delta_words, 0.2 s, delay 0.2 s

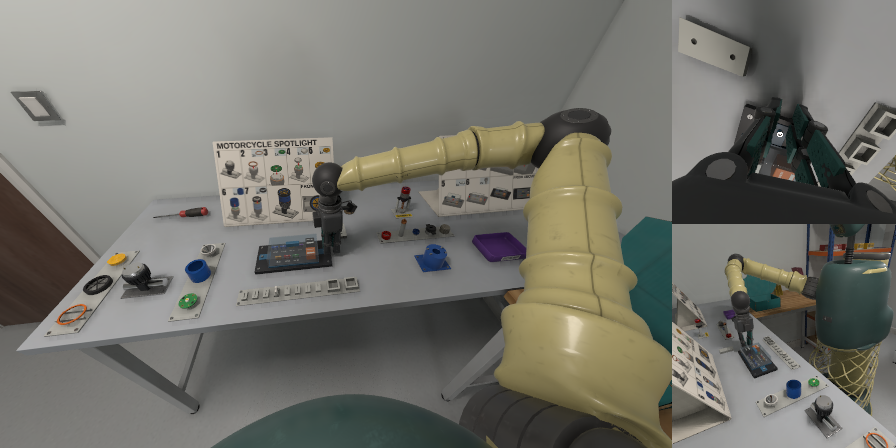R -16 500 508, 0 100 0, 21 0 -98, 18. Base. Head -20 39. Camera 533, 0 63 78, 100 0 0

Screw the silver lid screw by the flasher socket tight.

R left 10 away 12 ccw 46 close 4 B500500500
